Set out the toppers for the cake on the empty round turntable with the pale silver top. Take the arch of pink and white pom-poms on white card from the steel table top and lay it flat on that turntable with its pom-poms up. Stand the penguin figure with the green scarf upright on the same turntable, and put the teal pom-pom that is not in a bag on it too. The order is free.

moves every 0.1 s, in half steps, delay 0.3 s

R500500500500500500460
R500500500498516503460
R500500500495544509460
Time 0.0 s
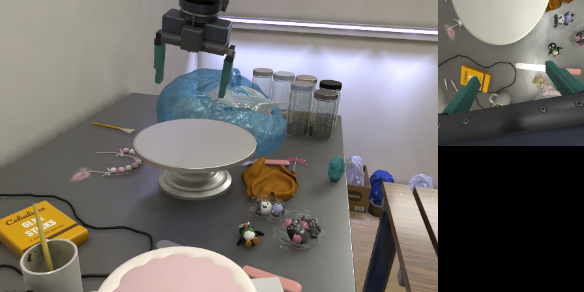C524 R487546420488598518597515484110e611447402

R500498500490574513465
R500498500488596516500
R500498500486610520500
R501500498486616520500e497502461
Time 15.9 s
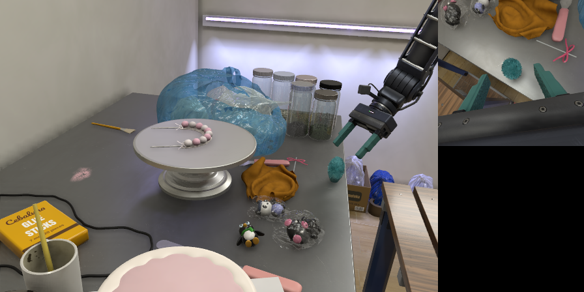C524 R586603478437571468455500589074e655446460

R475548488
R486528492
hold
hold
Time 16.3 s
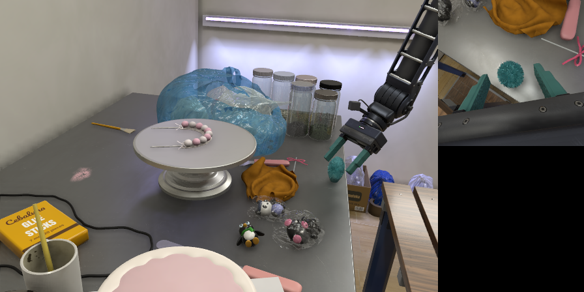C524 R580614475437571468455500589074e648454470

hold
R500500500500500500460
R500500500500500500460
R500500500500500500460
hold
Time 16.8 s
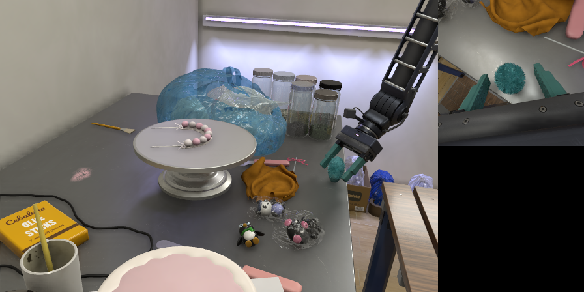C524 R578618474437571468455500589074e646456472

R500498500500500500478
hold
hold
hold
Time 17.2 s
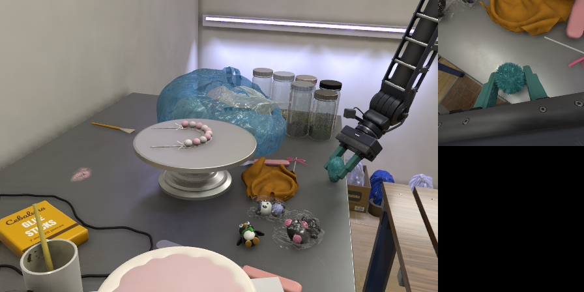C524 R578618474437571468455500589039e646456473

hold
R500500500500500500497
hold
hold
R492472498
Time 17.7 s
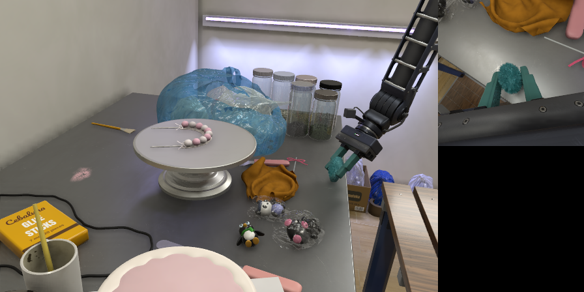C524 R578618474437571468455500589031e647456472

R482446494502500501500
R467426490515494502500
R464436491521492503500
R473458494519492504500
hold
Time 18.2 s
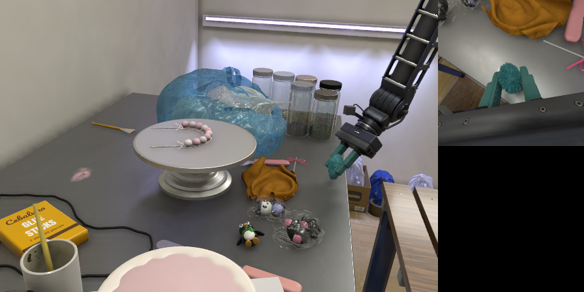C524 R577614474437571468455500589031e647454469

hold
hold
R489474496
R475448488504498500500
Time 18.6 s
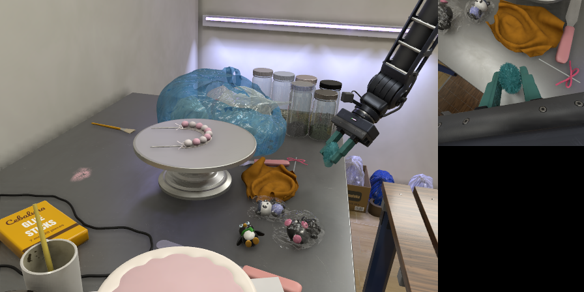C524 R573606472437573473451490587031e649447460

R454430480515494502500
R440432477529488503500
R435444476537484503500
R440454477542480503500
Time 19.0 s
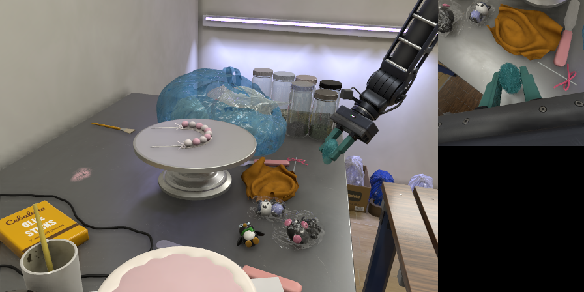C524 R572604472437573473451490587031e650445457

R445462480545480503500
R445466480546480501500
R445470480544480500500
R442472480545478498500
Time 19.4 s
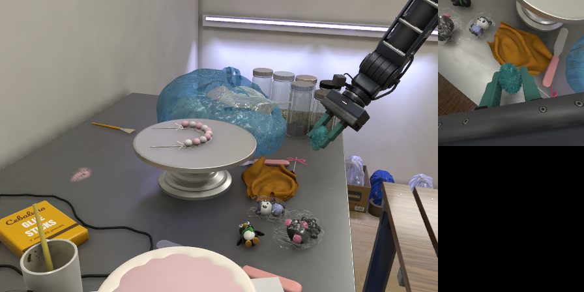C524 R561592468438576482444473579031e650439444

R442474480544478495500
R439476481544478495500
R441478482542480494500
R443484483541480493500
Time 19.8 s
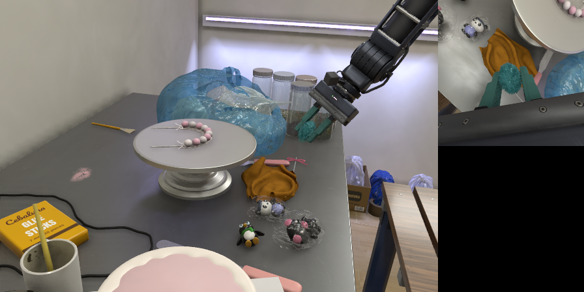C524 R552587465439579495436454562031e650437436

R449488484536482493500
R459492488529486494500
R467494490525488493500
R467494493522488494500
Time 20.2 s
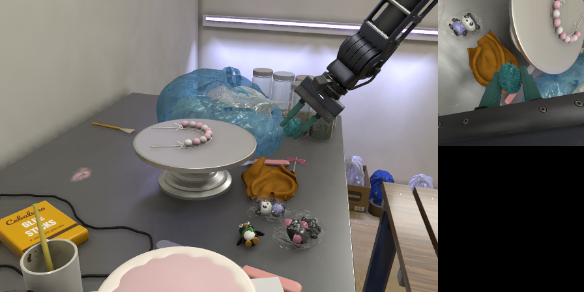C524 R542583462441581508428444540031e646436429

R467496493522488494500
R466498492523488492500
R467498490523488492500
R464496491523488492500
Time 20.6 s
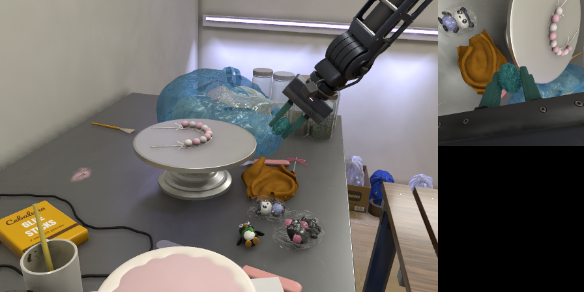C524 R535582460443581516423441525031e638436419

R461496491524488491500
R459498490527488490500
R457500491528486488500
R450498487533484487500
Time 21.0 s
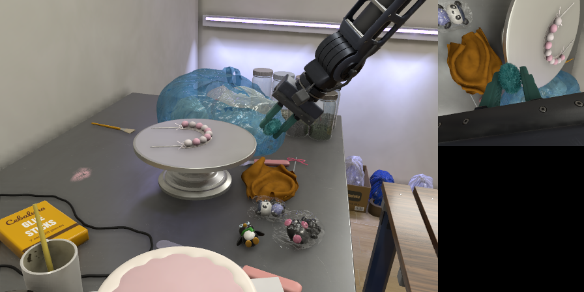C524 R529582458445581522419442511031e631437409

R442498488538480483500
R437496482539478481500
R434496483540478479500
R434498483538480478500e444542424
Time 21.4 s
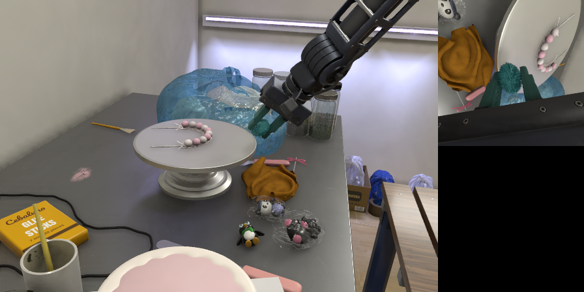C524 R522582457449580530415447496031e622440396

R434500483539480476500e447540444
R437502485538480474500e453534473
R436504484537480473500e459526504
R436504484537482473500e459524527
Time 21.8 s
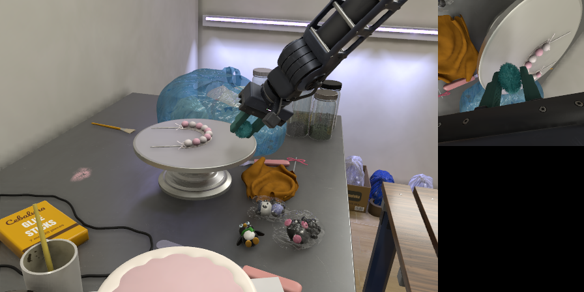C524 R511582454454578542412461474031e612446382

R431506483534482473500e456526540
R428514481527486477500e451532545
R430520481520488481500e449536533
R452518486e464528518
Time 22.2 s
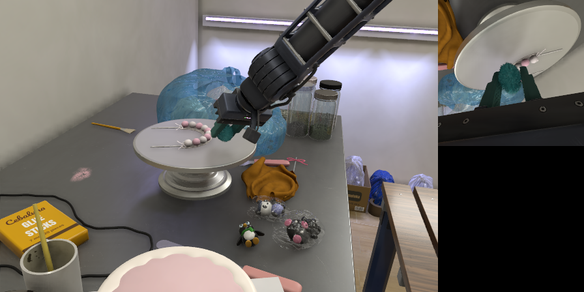C524 R501582451460574554411483458031e605451380

Re480516507
hold
R498500499
hold
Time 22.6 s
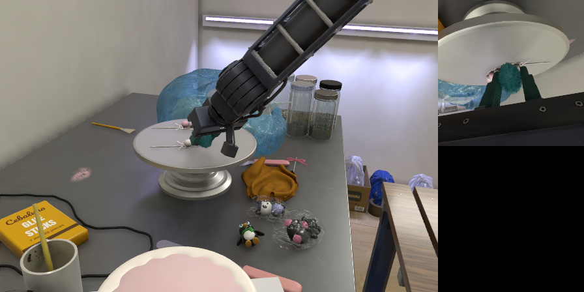C524 R489585448464571561413500450031e597457386

hold
R500508500502500501500
R500522500
R500530500
R500528500
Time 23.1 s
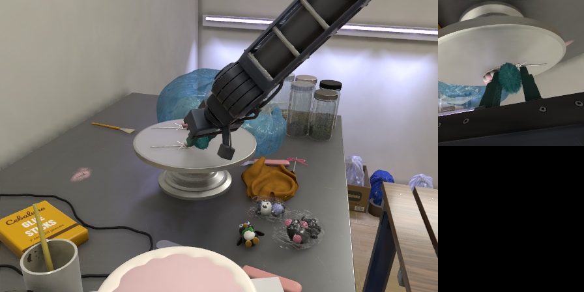C524 R488585448464571561414500450031e596457387

R500520500
hold
hold
hold
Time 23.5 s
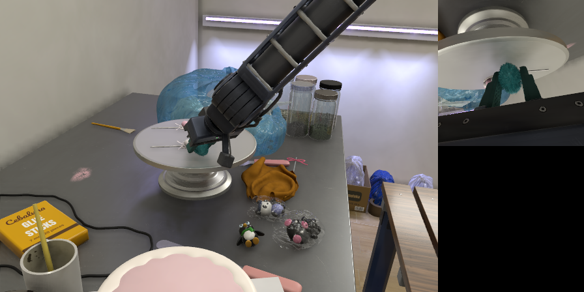C524 R488590448464570562414500450031e594460385

R500500500500500500540
R500500500500500500540
R500500500500500500540
R500500500500500500540
R500500500500500500537
hold
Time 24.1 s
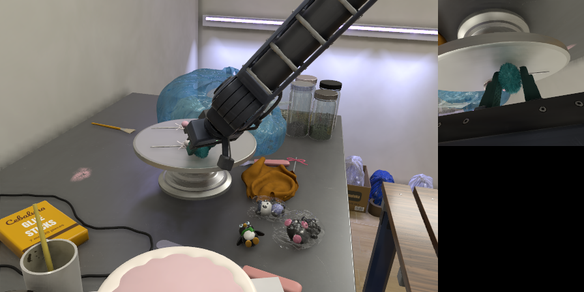C524 R488591448464570562414500450031e593460385

hold
hold
R508476486500500500486
R517452471e542464515
R530428448494502499500e568444530
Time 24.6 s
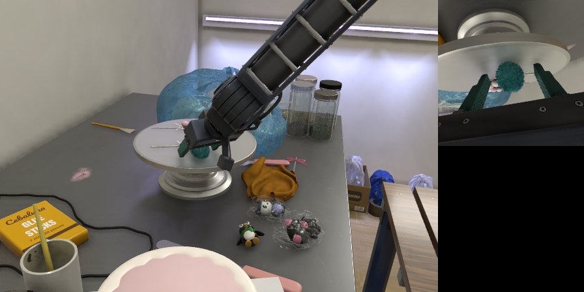C524 R488591448464570562414500450074e593460385

R539424437487502499500
R542438432474504497500
R542464432464504495500
R543490437456504493500
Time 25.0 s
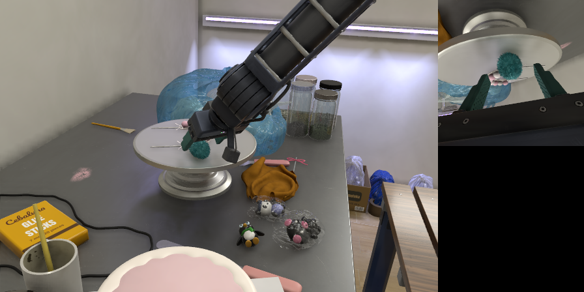C524 R491583442464571561413499450068e598456387

R545508438453504494500
R548522445452506491500
R551532448452506491500
R549540455452506491500e519496571
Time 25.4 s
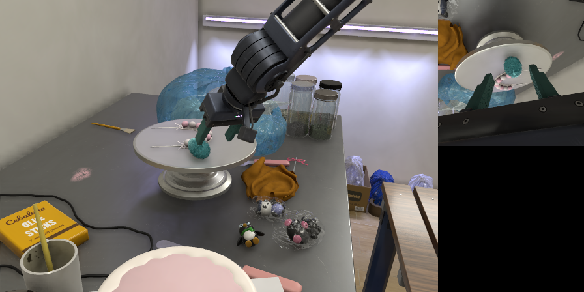C524 R499577431468583546412492453060e610447395

R548546461453506489500e512502576
R544552468451508488500e501512586
R540558475452508486500e494522603
R533556480457508487500e491532620
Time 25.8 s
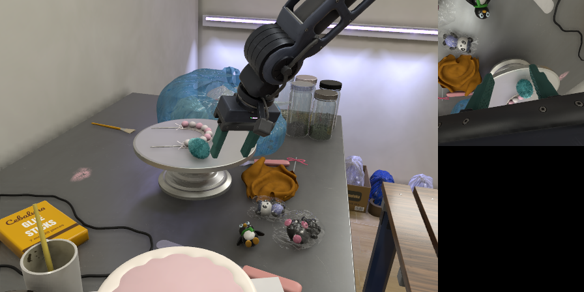C524 R507583422473594523410484459060e616444406

R526554483463506488500e489540632
R522550485465506489500e490550642
R520554486461506487500e488566657
R518560485460508486500e484584664
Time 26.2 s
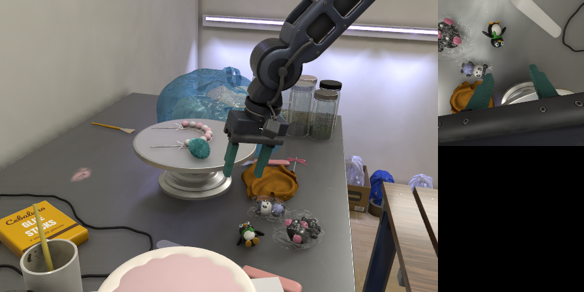C524 R514592418481598499407482468060e615447421

R513566482464506486500e481596657
R507560483472504488500e481592632
R503540488483502493500e486564584
hold
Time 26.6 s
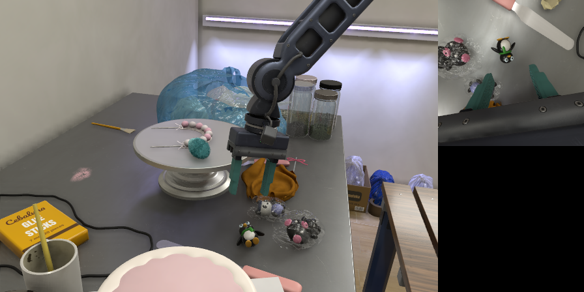C524 R517601415488597479405483475060e613457445

hold
R500502500
hold
hold
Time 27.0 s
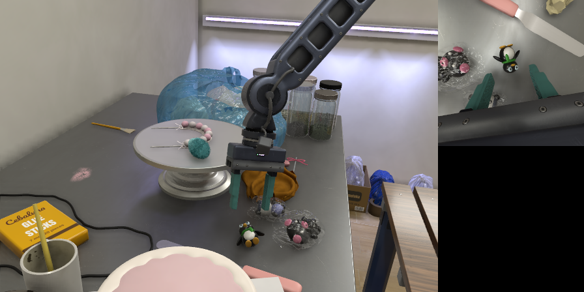C524 R518608413492595470404485478060e610468462

hold
R500520496e492516514
R501540491e482534527
R500558488e475550536
R498562487e472556537
R498554487499500502500e473550531
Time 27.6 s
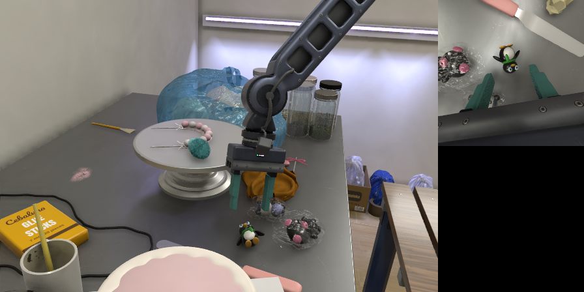C524 R518609413492595470404485478060e610469463

R497542489e480538523
R499524495
R499512497
hold
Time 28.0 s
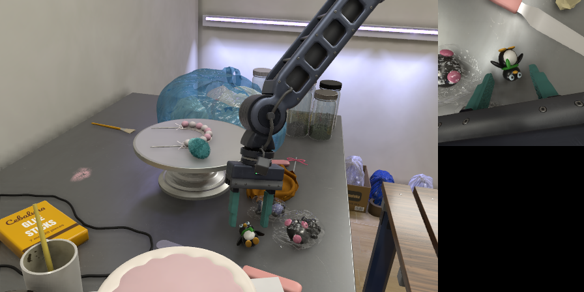C524 R517618411492595470404485478060e605478469

hold
hold
R500498500500500500466
hold
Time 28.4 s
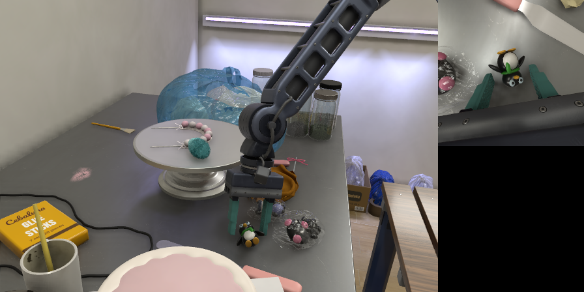C524 R517622411491595470404484478060e604481470

hold
hold
hold
hold
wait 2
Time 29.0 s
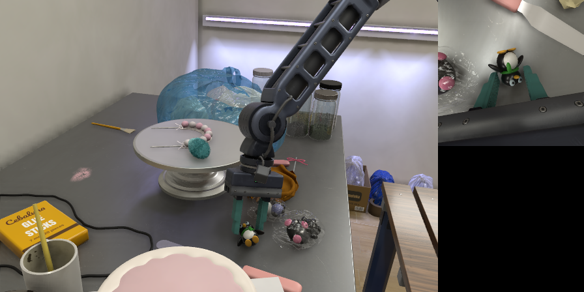C524 R517621411491595470404483478040e604480470

R502478501e514500515
R500448504503500502500e532494525
R496422511513498510500e548462505
R494414518524496518500e550424462
R492418521534494524500
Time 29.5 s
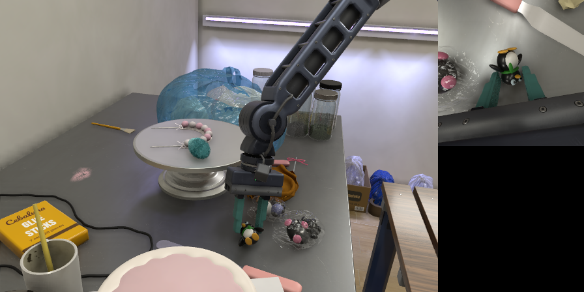C524 R517619411491595470404484478037e605480471

R492426526538492526500
R490434529540492527500
R493438533541492526500
R491438536543492525500
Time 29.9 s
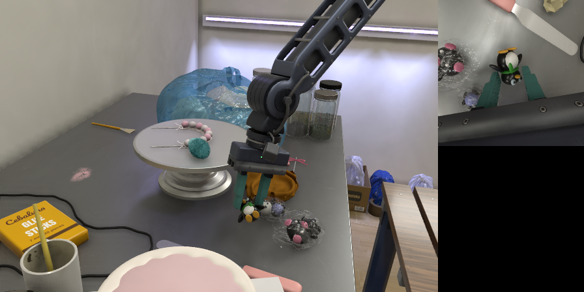C524 R516606414481597483406477473037e613470467

R491438539543494525500
R491438543544494523500
R492438546543494522500
R493440549544494521500
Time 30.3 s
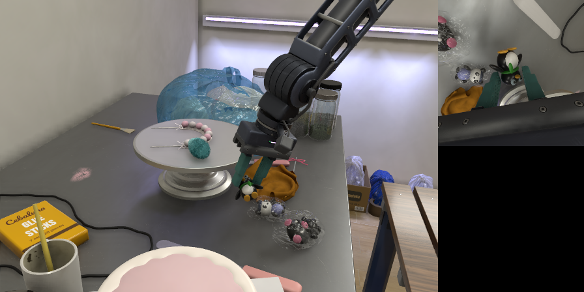C524 R515597418469595502411471464037e618454447

R493444552545494519500e519466407
R491448555546496520500
R489450559546496520500
R491456564547498518500
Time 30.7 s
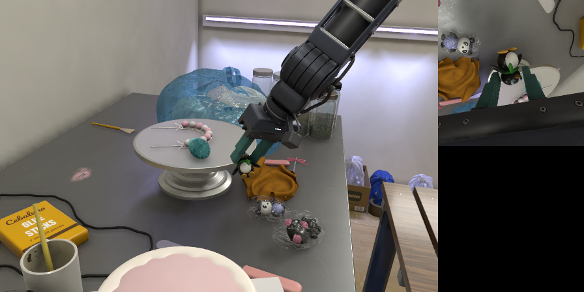C524 R513585427455586526417471452037e623444427

R490462566547498515500
R491470568547498515500
R491478568547500515500
R492488569547500515500
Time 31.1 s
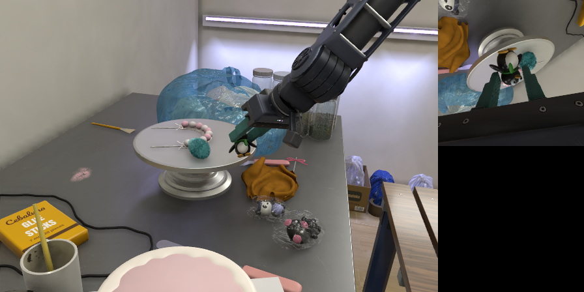C524 R512577437446571546421476443037e625441417

R489498567548500514500
R489508567549502512500
R489518563546504513500
R492534553538504510500
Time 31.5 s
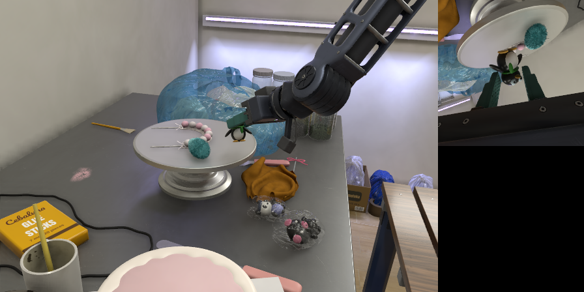C524 R510574449440551562423486437037e621443418

R493544544530502508500
R496536528
hold
hold
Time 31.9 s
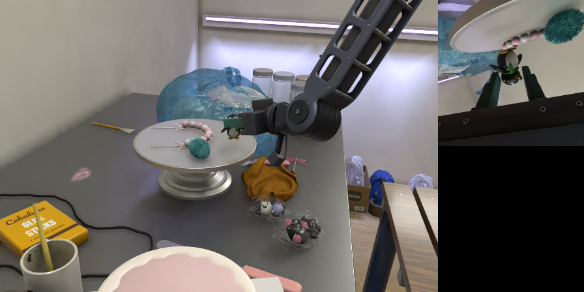C524 R509578459439531573423497437037e609450422

hold
hold
R500502500504502500500
R500504500510502503500
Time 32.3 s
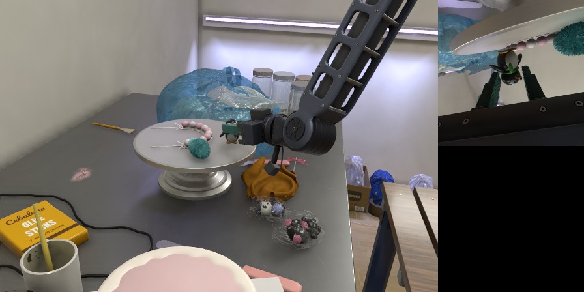C524 R508581462439525575423499437037e603456424

R501508498513502505500
R501510498511500504500
R500512500508500502500
R500512500
R500510500
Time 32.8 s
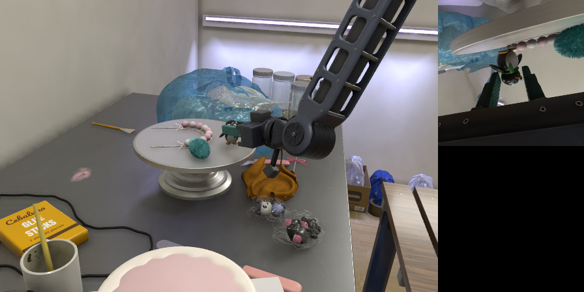C524 R508582462439522576422501437037e601457423

R500512500
R500512500
R500500500
hold
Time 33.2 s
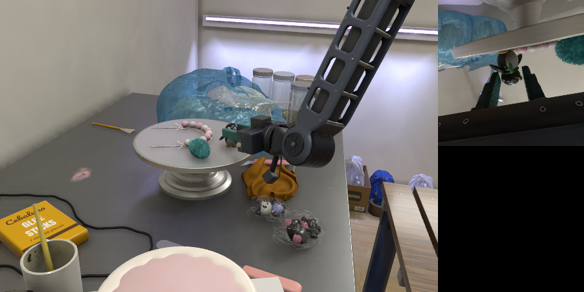C524 R508584462439518577422502437037e598460424

hold
hold
hold
hold
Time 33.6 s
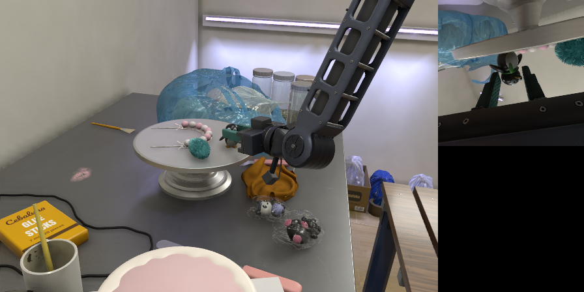C524 R508584462439518577422502437037e597460424

hold
R500500500500500500523
hold
hold
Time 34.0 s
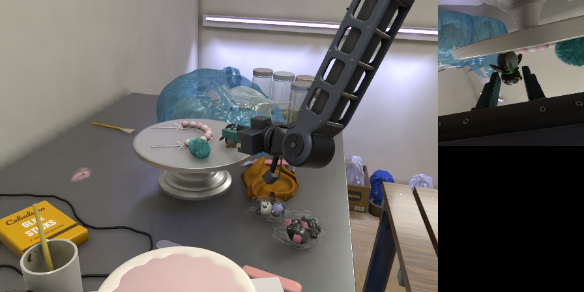C524 R508584462439518577422502437037e597460424

hold
hold
hold
hold
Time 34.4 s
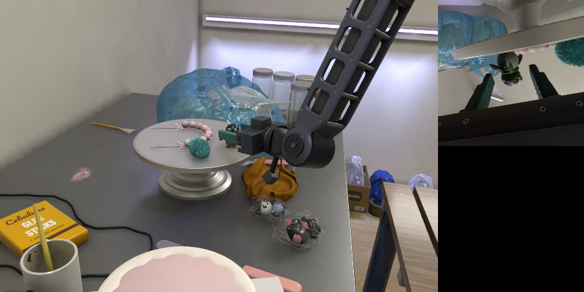C524 R508584462439518577422502437060e597460424

hold
R513486485
R527472469
R543454453496500495500
R556444447489500491500
R568436447481500485500
R575432451474500481500
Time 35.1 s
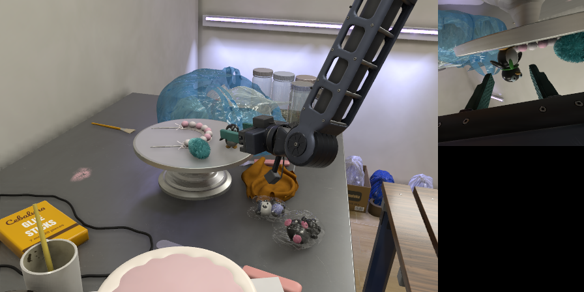C524 R510582460439518577422502437060e599458423

R577430454469502478500
R575430458469502478500
R568436463475500483500
R556446470485500489500
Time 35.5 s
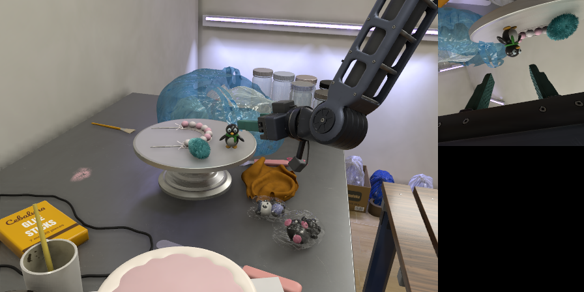C524 R520572451440529575422502437060e616445416

R536466482
hold
R505494499498500499500
hold
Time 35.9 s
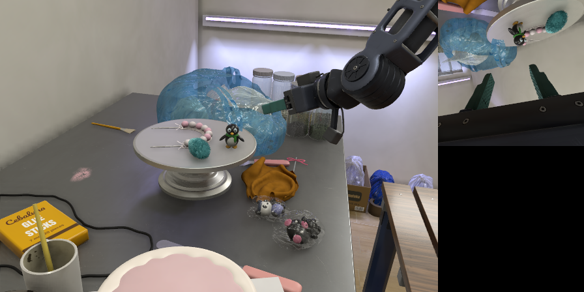C524 R532561445444546569422501437060e640434408

hold
R500500500
hold
hold
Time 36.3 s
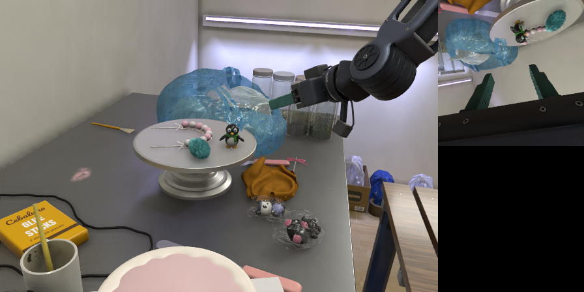C524 R535559444445547569422501437060e644432407

hold
hold
hold
hold
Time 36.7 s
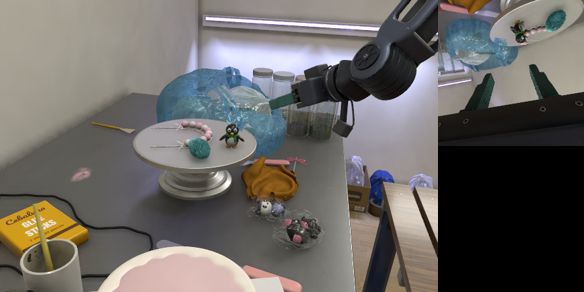C524 R535559444445548569422501437060e644432407

hold
hold
hold
